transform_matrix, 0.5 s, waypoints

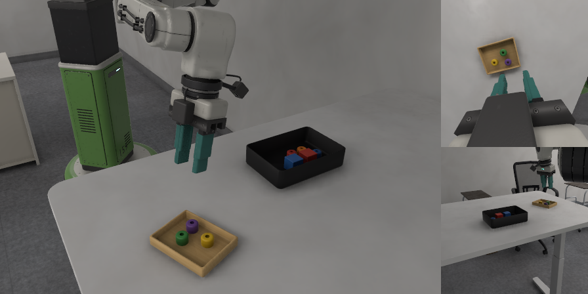R 501 -656 139, -11 -21 -97, -88 48 0, 36. Camera 704 -1230 516, -22 84 -50, 97 25 0
matrix: -0.463 -0.880 -0.109 0.501 -0.855 0.475 -0.207 -0.656 0.234 -0.002 -0.972 0.139; gripper: 0.036

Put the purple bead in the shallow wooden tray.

done
